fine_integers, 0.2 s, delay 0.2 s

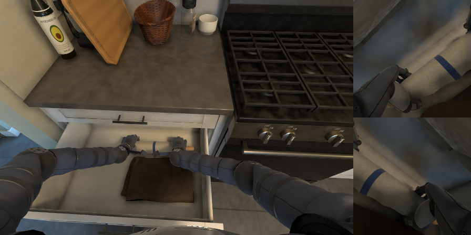R 515 -21 544, 10 -1 -99, 99 -10 10, 46, tips 15 17 124, 21 78 126, 4 78 126, -13 70 122, -28 72 109. L 537 204 545, 10 -1 -99, -99 10 -10, 52, tips 15 -12 124, 21 -79 125, 4 -79 126, -13 -73 122, -28 -74 109. Base. Camera 123 -4 1397, 58 -3 -81, -5 -100 0
51500,-2094,54441,22676,20537,1021,4608,1459,1660,12400,2088,7764,12559,388,7770,12565,-1255,7024,12166,-2763,7250,10941,53745,20395,54483,-20629,22735,-1191,5235,1533,-1162,12449,2120,-7873,12538,405,-7920,12571,-1253,-7278,12209,-2752,-7440,10932,0,0,0

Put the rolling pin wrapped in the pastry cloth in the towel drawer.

51512,-2090,54520,22720,20485,1037,7288,1516,209,12434,2103,9095,12575,390,9089,12543,-1259,8922,12176,-2777,9211,10839,53740,20441,54578,-20631,22723,-1194,7179,1536,-391,12452,2125,-8953,12544,407,-8989,12579,-1253,-8934,12210,-2710,-8983,10891,-1,0,1
